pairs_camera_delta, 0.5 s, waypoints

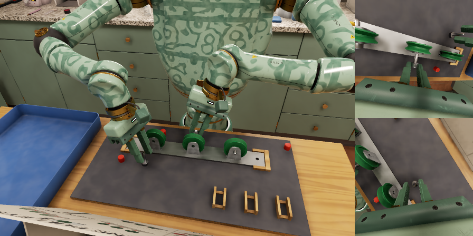R -88 93 647, 31 84 45, -52 54 -66, 25. L 55 35 711, -31 81 50, -94 -34 -3, 16. Base. Camera 522, -2 -78 -62

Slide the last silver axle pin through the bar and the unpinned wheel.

R: position x=-1 y=+2 z=+2 rotation rx=+0.4 ry=-0.2 rz=-0.3 | L: position x=-5 y=+15 z=-19 rotation rx=-0.1 ry=+0.0 rz=+0.0 grip=-16 | base forward=+0 left=+0 turn_left=+0.0
